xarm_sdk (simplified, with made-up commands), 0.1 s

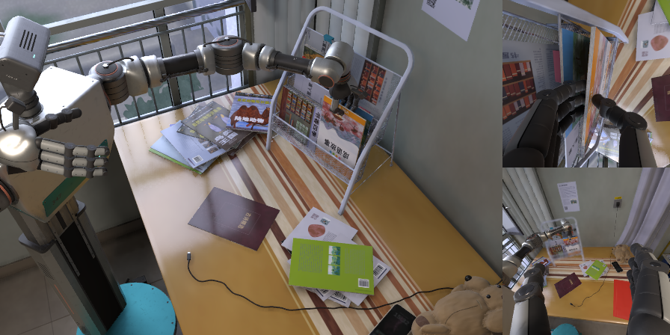R 420 -145 856, 50 80 -33, 85 -53 -3, 126, tips 0 -75 145, 23 74 147, 0 74 147, -23 74 147. L 667 685 376, 11 21 -97, -38 -89 -24, 6, tips 0 18 143, 23 -6 145, 0 -6 145, -23 -5 146. Base. Camera 1005 -575 1444, -34 60 -72, 89 45 -4
right.set_servo_cartesian([420.4, -144.6, 856.0, -174.9, -70.8, 53.0])
right.set_gripper_position(850)
right.move_thumb(0.0, -75.3, 145.1)
right.move_index(23.0, 73.6, 146.7)
right.move_middle(0.0, 73.6, 146.7)
right.move_ring(-23.0, 73.6, 146.7)
left.set_servo_cartesian([667.1, 684.7, 376.1, -166.3, -0.7, -23.5])
left.set_gripper_position(42)
left.move_thumb(0.0, 17.8, 143.1)
left.move_index(23.0, -6.0, 145.4)
left.move_middle(0.0, -6.0, 144.6)
left.move_ring(-23.0, -5.3, 146.2)
base.move(0.0, 0.0, 0.0)

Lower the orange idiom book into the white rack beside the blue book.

right.set_servo_cartesian([419.4, -145.5, 856.2, -174.9, -70.9, 53.0])
left.set_servo_cartesian([669.2, 689.4, 394.9, -158.9, -0.8, -23.4])
left.set_gripper_position(258)
left.move_thumb(0.0, 33.6, 144.6)
left.move_index(23.0, -26.0, 146.5)
left.move_middle(0.0, -25.5, 146.2)
left.move_ring(-23.0, -24.2, 146.7)
